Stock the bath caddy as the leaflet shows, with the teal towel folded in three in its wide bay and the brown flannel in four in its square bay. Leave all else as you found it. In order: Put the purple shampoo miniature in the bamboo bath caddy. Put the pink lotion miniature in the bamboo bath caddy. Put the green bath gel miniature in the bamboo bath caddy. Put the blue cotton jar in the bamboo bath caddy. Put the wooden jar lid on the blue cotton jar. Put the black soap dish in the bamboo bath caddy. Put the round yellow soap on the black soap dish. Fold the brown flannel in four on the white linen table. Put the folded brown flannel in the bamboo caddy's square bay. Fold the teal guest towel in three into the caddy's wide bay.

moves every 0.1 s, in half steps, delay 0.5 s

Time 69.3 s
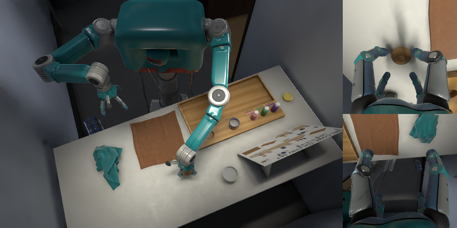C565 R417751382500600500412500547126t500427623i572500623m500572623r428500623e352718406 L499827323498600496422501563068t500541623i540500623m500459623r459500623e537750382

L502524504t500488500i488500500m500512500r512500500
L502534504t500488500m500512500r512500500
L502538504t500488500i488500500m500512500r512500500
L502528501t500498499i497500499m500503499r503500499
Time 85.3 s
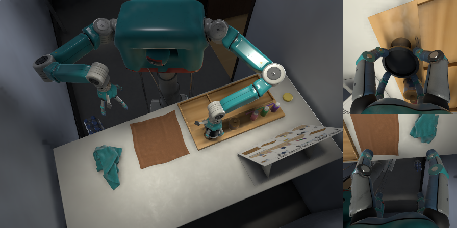C565 R417751382500600500412500547126t500427623i572500623m500572623r428500623e352718407 L535819371500600493422504563069t500543623i538500623m500460623r456500623e596739403

L490504500
L493504499
L494506501
L496510502
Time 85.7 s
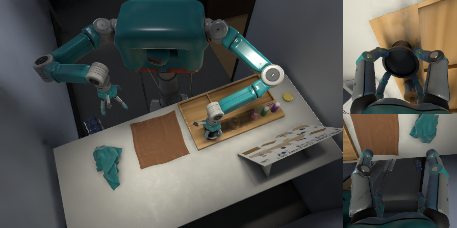C565 R417751382500600500412500547126t500427623i572500623m500572623r428500623e352718407 L533820370500600493422504563069t500543623i538500623m500460623r456500623e595741401

L499512502
L502510501
L500510503
L500512503i482499495r518499498
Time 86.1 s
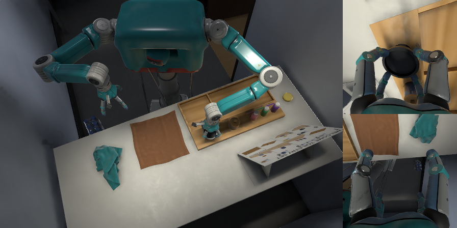C565 R417751382500600500412500547126t500427623i572500623m500572623r428500623e352718407 L532821370500600493422504563069t500543623i538500623m500460623r456500623e593742400

L500514503
L500512503
L500510503
L500512503
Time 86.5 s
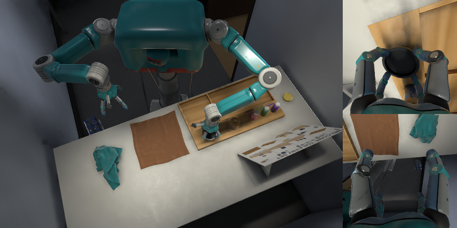C565 R417751382500600500412500547126t500427623i572500623m500572623r428500623e352718407 L531823370500600493422504563069t500543623i538500623m500460623r456500623e593743400

L500500503
hold
hold
hold
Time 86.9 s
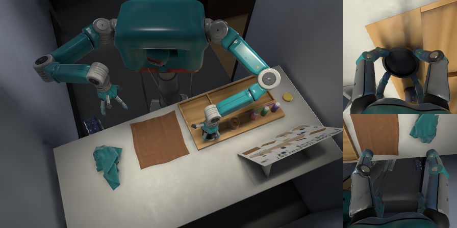C565 R417751382500600500412500547126t500427623i572500623m500572623r428500623e352718407 L531826370500600493422504563069t500543623i538500623m500460623r456500623e592744400

hold
hold
Lt500493499i490500498m500510498r510500499
Lt500499500i499500500m500501500r501500500
